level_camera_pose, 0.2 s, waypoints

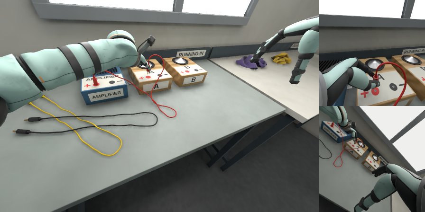R 271 100 258, 0 100 0, -28 0 96, 81, tips 13 -10 103, 18 89 104, 3 90 105. L -29 239 492, 60 71 38, 54 -1 -84, 2, tips 13 -29 105, 14 -50 106, 5 -38 53. Base. Head -17 25. Camera 360, 7 69 72, 100 -10 0
R568525314500600500472500596081t500500500i500500500m500500500 L493560373560571538554499416002t500500500i500500500m500500500 B500500500 E500500

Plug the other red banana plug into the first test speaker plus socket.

L493560373560571538554500416000t500489497i502510497m500500501
